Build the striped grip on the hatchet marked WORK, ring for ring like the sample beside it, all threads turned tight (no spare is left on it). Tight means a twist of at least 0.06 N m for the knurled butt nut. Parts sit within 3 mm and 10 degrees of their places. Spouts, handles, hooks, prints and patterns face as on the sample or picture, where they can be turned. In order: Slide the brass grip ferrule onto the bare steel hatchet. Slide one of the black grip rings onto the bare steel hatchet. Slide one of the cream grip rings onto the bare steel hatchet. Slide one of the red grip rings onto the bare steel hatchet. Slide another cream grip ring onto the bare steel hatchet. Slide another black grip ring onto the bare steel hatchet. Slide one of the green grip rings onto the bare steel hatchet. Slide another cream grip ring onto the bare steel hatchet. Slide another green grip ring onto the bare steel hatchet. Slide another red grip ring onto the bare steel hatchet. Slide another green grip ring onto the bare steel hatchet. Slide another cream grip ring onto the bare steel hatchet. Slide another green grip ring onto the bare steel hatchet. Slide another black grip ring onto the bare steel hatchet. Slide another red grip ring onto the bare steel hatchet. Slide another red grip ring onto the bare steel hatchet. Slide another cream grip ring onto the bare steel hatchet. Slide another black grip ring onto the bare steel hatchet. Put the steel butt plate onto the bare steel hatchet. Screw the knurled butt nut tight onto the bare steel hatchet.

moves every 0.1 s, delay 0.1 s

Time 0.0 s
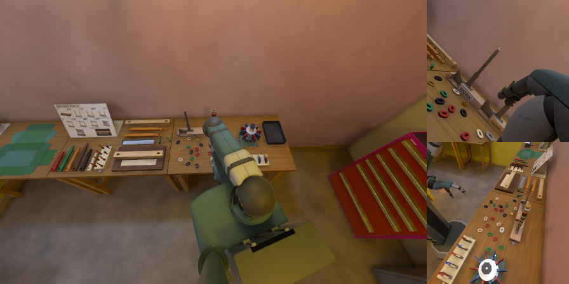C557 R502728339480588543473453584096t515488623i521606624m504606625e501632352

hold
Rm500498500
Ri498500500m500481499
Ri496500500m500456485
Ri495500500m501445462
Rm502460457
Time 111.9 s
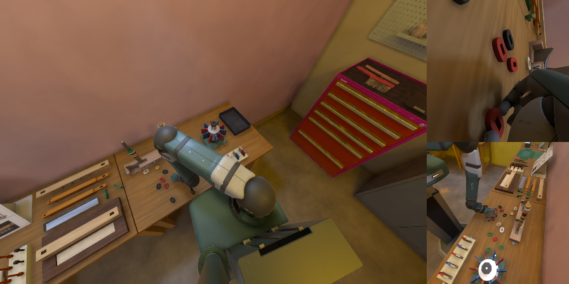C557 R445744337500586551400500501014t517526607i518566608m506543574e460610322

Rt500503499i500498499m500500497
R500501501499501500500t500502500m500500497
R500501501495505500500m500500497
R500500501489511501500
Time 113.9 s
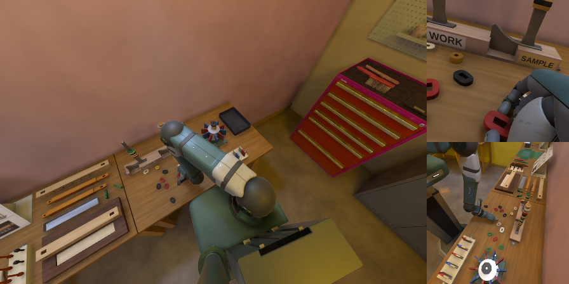C557 R444742335456589485468500595013t517527606i517566607m506543569e465608328

R464454514500496498500
R462453515501496498500
R462453515501496498500
R462453515501496498500
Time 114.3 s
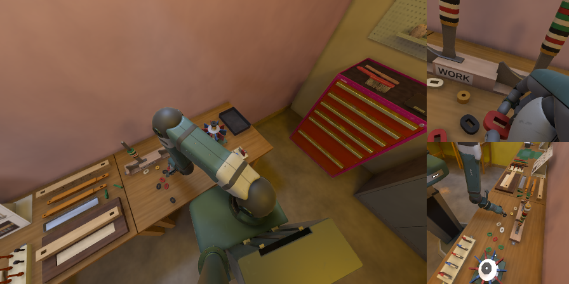C557 R430722341459590483462500593013t517527606i517566607m506543569e466588324

R462454515501496499500
R463454515501496499500
R462453515501496498500
R462453515501497498500
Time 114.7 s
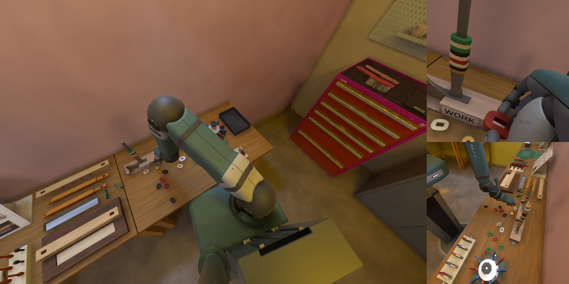C557 R414702348462591482457500590013t517527606i517566607m506543569e470572317

R462454515501497499500
R463454515501497499500
R464455515501497499500
R466457514501497499500
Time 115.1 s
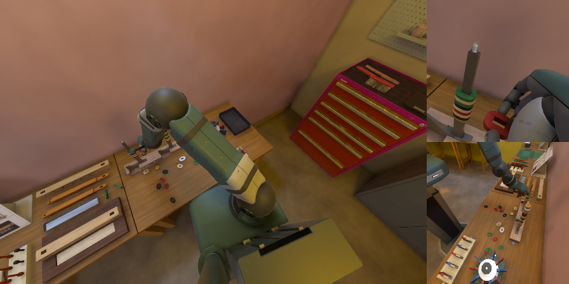C557 R398682355465592481453500588013t517527606i517566607m506543569e474563313

R472465511501498499500
R480476508500498499500
R490487505
R497496502
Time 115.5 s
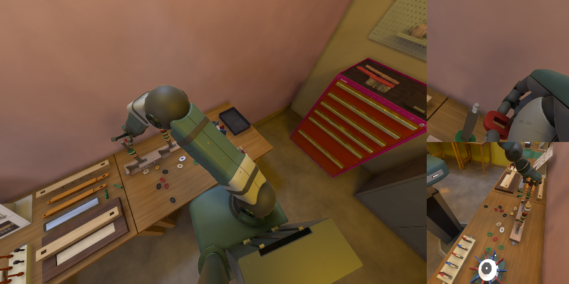C557 R387668359468593481450500586013t517527606i517566607m506543569e475561311

R500500500500500501500
hold
hold
R492501498500499500500
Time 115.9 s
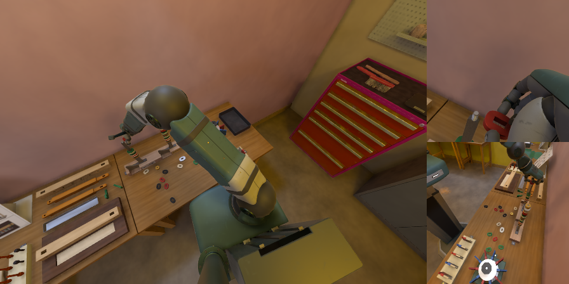C557 R385666360468593481449500586013t517527606i517566607m506543569e475561311

R484502495500498500500
R480502494500497500500
R482502494
R490502496500499500500
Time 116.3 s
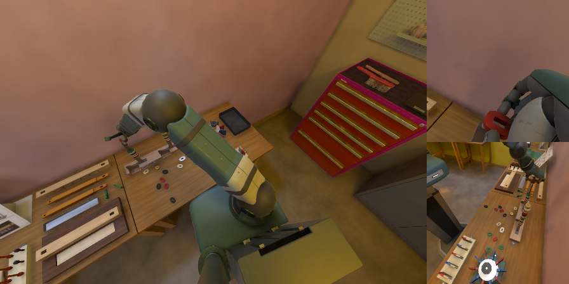C557 R380667359468593480447500585013t517527606i517566607m506543569e472563310

R497502499
R500503500
R500504500
R500504500
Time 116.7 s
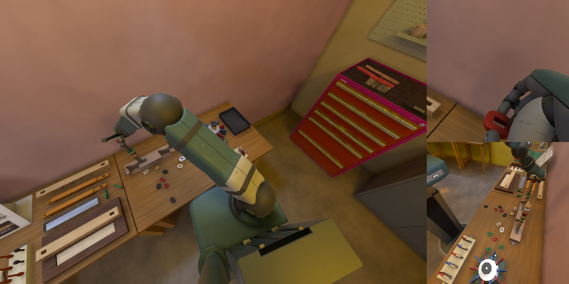C557 R377668358469593480446500584013t517527606i517566607m506543569e471565310

R500504500
R500503500
hold
hold
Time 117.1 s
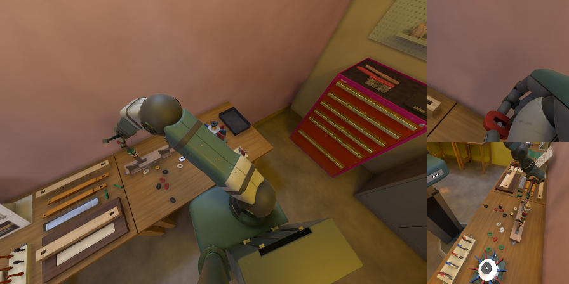C557 R377670358469593480446500584013t517527606i517566607m506543569e470566311

hold
R501505500
R501510500
R500513500500500500500
R500514500
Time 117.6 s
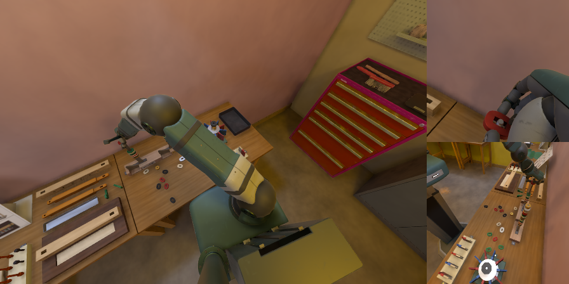C557 R377672358468593480446500584013t517527606i517566607m506543569e469567311

R500521500499501501500
R500527500499502502500
R501536500
R500539500
